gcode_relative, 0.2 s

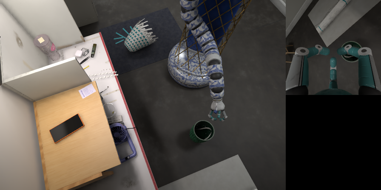R 703 304 560, 56 44 -71, -27 -71 -65, 22, tips 0 -19 133, 17 10 133, -17 9 132. Camera 1192 -3 1821, -33 -19 -92, -41 91 -4

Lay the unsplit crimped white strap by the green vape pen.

G91 G1 X-0.5 Y-0.2 Z17.8 A0.0 B0.0 C0.0 S22.5
